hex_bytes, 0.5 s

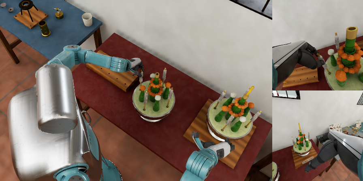R 311 982 352, -3 82 58, 100 0 4, 96, tips 15 -12 123, 21 106 124, 4 106 125. L 38 1206 832, 32 94 -10, -37 3 -93, 0, tips 20 -34 124, 22 -57 126, 5 -40 64. Camera 1533, 1 86 51, 100 -1 0

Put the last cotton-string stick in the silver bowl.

8008008008008008000008008008008008008008008008007D9801872800800800FFF800800800800800800800800800
